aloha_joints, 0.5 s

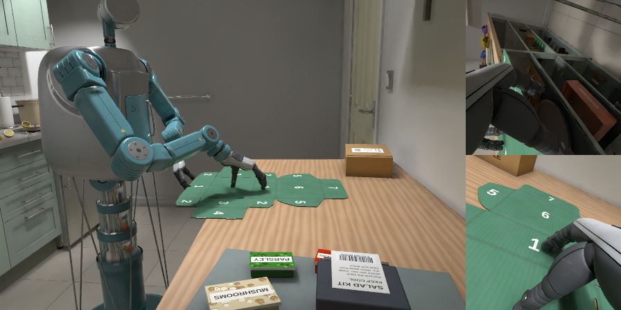R joints 39 22 -61 99 6 -67 81, 506 -40 868, 11 33 -94, 98 -18 6, 92, tips 15 -7 125, 21 99 126, 4 101 125. L joints 23 46 -77 130 3 -48 -17, 288 70 832, 56 3 -83, 4 100 7, 96, tips 15 10 124, 21 -101 126, 4 -104 125. Torso joints 361. Base. Camera 585 -1217 1230, -10 97 -21, 99 10 -4
[0.396, 0.796, -1.335, 2.262, 0.052, -0.839, -0.293, 1.00, 0.015, 0.010, 0.124, 0.021, -0.101, 0.126, 0.004, -0.104, 0.125, 0.675, 0.383, -1.057, 1.728, 0.109, -1.177, 1.416, 0.95, 0.015, -0.007, 0.125, 0.021, 0.099, 0.126, 0.004, 0.101, 0.125, 0.361, 0.000, 0.000, 0.000]

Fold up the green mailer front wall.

[0.637, 0.829, -1.264, 2.292, 0.630, -0.898, -0.271, 1.00, 0.015, 0.009, 0.124, 0.021, -0.102, 0.125, 0.004, -0.103, 0.125, 0.673, 0.380, -1.060, 1.711, 0.118, -1.165, 1.411, 0.68, 0.015, 0.007, 0.127, 0.021, 0.094, 0.128, 0.004, 0.096, 0.126, 0.361, 0.000, 0.000, 0.000]
